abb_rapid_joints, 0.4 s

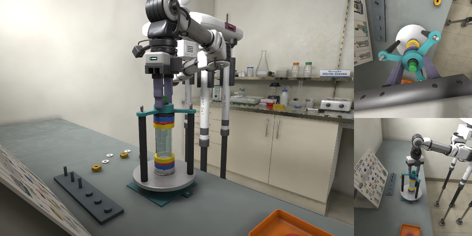R joints -81 102 80 79 80 101 71, 682 374 232, 0 0 -100, -94 -33 0, 48. Torso joints 676. Base. Camera 1073 735 302, -76 -62 -20, -63 78 0
MoveAbsJ [-80.9,102.0,80.4,78.9,79.6,101.3,70.6], vmax, fine, tool0;
g_MoveTo 47.6;
Set_torso [676.1];
Set_base [0.0,0.0,0.0];

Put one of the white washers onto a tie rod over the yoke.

MoveAbsJ [-80.7,102.4,80.2,78.4,79.4,101.7,70.8], vmax, fine, tool0;
g_MoveTo 63.6;
